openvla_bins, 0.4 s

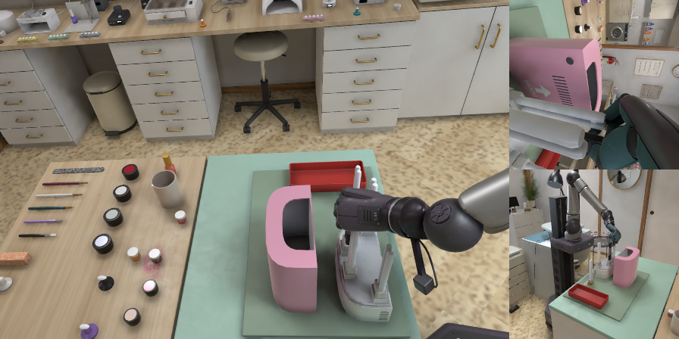R 190 81 777, 10 -8 99, -99 4 10, 0, tips 15 37 122, 17 52 124, 6 44 66, -10 41 58, -21 40 53. Camera 1644, -10 -71 -70

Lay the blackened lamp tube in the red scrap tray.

126 113 113 128 128 128 0 128 128 128 128 128 128 128 129 126 128 128 127 127 129 127
